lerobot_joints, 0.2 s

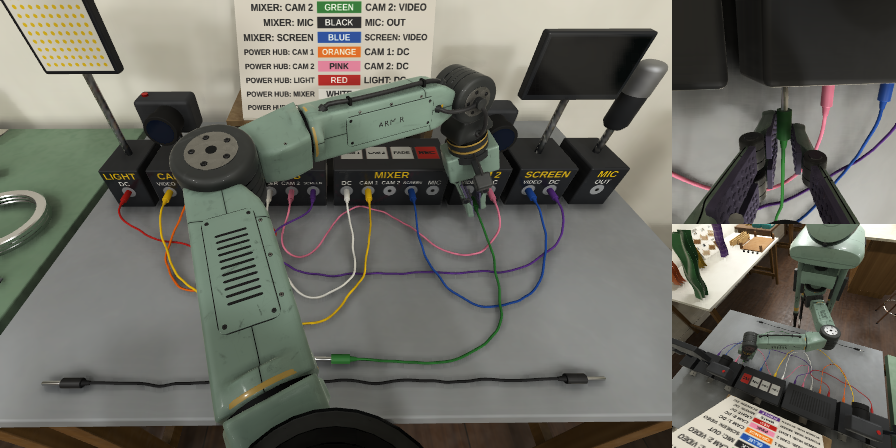R joints -28 100 85 97 -105 -72 -70, 727 -278 878, 5 -37 -93, 2 -93 37, 12. Torso joints 591. Base. Head 0 46. Camera 237 0 1322, 70 0 -72, 0 -100 0
{"j1.pos": -28.2, "j2.pos": 100.1, "j3.pos": 84.9, "j4.pos": 96.6, "j5.pos": -105.5, "j6.pos": -72.3, "j7.pos": -70.4, "grip.pos": 10, "t1.pos": 590.8, "forward.pos": 0.0, "left.pos": 0.0, "turn_left.pos": 0.0, "pan.pos": -0.1, "tilt.pos": 45.9}

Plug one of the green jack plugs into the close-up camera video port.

{"j1.pos": -27.4, "j2.pos": 99.8, "j3.pos": 85.0, "j4.pos": 94.4, "j5.pos": -105.3, "j6.pos": -72.7, "j7.pos": -68.9, "grip.pos": 0, "t1.pos": 590.8, "forward.pos": 0.1, "left.pos": 0.0, "turn_left.pos": 0.0, "pan.pos": -0.1, "tilt.pos": 45.8}
